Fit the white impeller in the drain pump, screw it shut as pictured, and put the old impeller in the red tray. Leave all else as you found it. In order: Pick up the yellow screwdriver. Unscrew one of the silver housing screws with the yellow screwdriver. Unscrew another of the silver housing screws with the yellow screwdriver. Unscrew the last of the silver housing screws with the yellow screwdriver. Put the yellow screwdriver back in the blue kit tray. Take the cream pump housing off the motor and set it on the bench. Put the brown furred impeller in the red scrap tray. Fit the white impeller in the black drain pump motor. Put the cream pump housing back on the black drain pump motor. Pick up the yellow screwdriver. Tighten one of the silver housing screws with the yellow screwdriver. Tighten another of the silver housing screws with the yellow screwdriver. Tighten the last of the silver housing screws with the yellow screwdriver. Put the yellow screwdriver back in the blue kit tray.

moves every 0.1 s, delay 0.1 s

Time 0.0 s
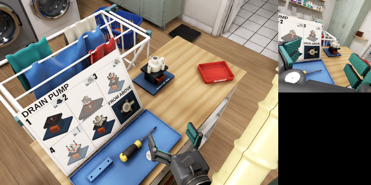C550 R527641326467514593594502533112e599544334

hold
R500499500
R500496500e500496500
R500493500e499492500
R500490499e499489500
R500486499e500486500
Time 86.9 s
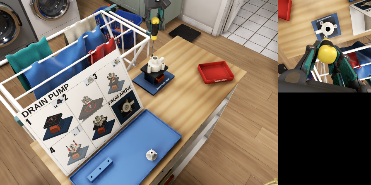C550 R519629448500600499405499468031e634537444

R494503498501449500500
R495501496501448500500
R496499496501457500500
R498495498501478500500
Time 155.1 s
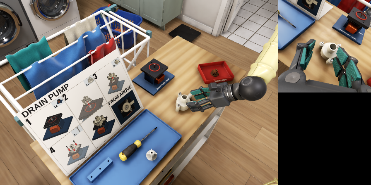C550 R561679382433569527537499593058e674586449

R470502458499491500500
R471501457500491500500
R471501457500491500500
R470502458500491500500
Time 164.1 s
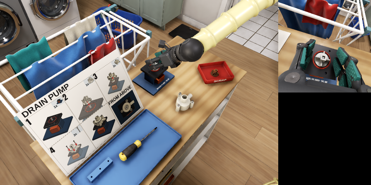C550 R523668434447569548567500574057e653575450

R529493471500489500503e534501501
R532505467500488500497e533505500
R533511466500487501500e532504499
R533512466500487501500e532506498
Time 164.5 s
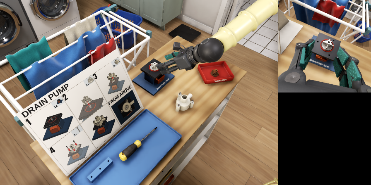C550 R535664421440569540555500584058e667574450

R534513465500488500500
R534514465500488500500
R533513467500488501500
R531513468500488501500
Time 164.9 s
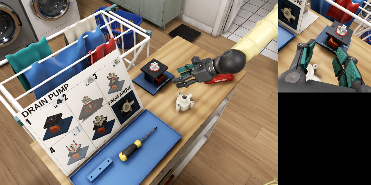C550 R550669406433569528538500592056e680577449

R527510472500489500500
R522508478500492500500
R512505488500495500500
hold
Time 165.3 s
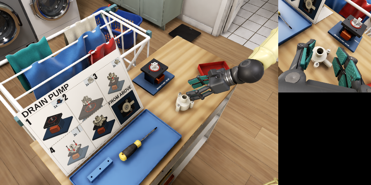C550 R563674394429568518524499597056e690579447

hold
hold
R489509500
R480518500500501500500
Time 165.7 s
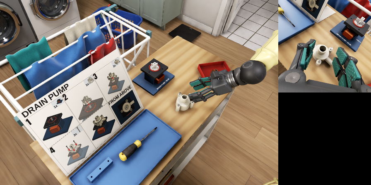C550 R564675394428568516522500598056e691579447

R478519501
R482515503
R487511503
R491509501
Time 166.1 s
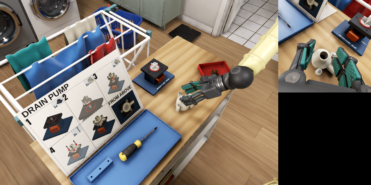C550 R555682394429568517523500597056e680583448

R494505500
hold
R500500500
R501500500500500500478
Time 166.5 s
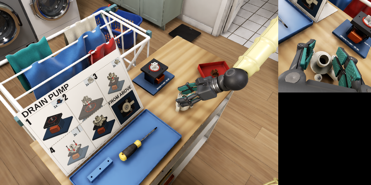C550 R552685395429568517523500597056e676585449

hold
hold
hold
R500499499500500500466
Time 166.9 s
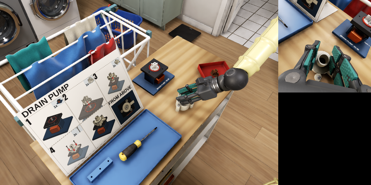C550 R552685395429568517523500597034e676585449

hold
hold
hold
hold
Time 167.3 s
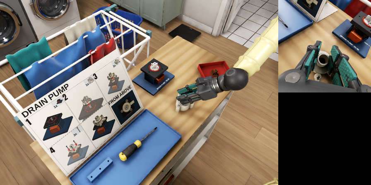C550 R552685395429568517523500597027e676585449

R500497500
R500493500
R500488499
R500485499
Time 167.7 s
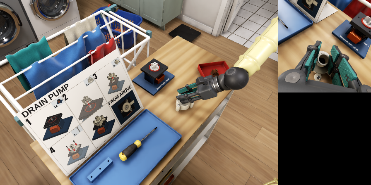C550 R552683395429568516522500597027e677584449

R500481499
R499480500
R499488500
R500496499
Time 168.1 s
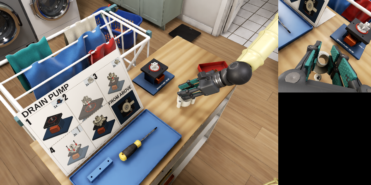C550 R552676395429568517523500597027e679579449

hold
hold
R496485503
R492471508e507484501
